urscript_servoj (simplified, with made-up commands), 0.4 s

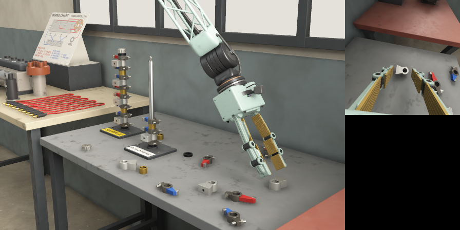R joints 47 66 79 -72 23 -75, 667 -862 782, 3 -57 -82, -100 -5 0, 69. Torso joints 162. Camera -299 -1497 1227, 66 71 -26, 73 -68 -1
servoj([0.8174, 1.1435, 1.3822, -1.2537, 0.4003, -1.3052])
rq_move(156)
set_torso([0.162])

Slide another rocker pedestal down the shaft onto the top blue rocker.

servoj([0.8313, 1.1958, 1.3204, -1.2427, 0.3948, -1.3301])
